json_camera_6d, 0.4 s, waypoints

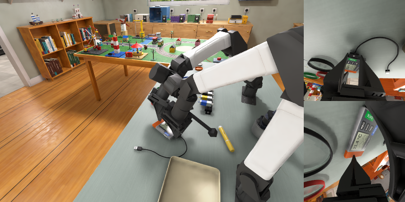R 38 81 670, -46 86 22, -19 14 -97, 0. L 112 134 601, -20 65 74, -70 43 -57, 35. Camera 478, -3 -82 -58
{"right": {"position": [0.038, 0.081, 0.670], "rotation": [0.867, 0.488, -0.102, -0.194, 0.142, -0.971], "gripper": 0.000}, "left": {"position": [0.112, 0.134, 0.601], "rotation": [0.687, 0.627, -0.367, -0.699, 0.433, -0.569], "gripper": 0.035}}

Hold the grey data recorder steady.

{"right": {"position": [0.040, 0.080, 0.671], "rotation": [0.850, 0.518, -0.096, -0.184, 0.121, -0.976], "gripper": 0.000}, "left": {"position": [0.114, 0.139, 0.600], "rotation": [0.646, 0.659, -0.387, -0.737, 0.406, -0.540], "gripper": 0.035}}
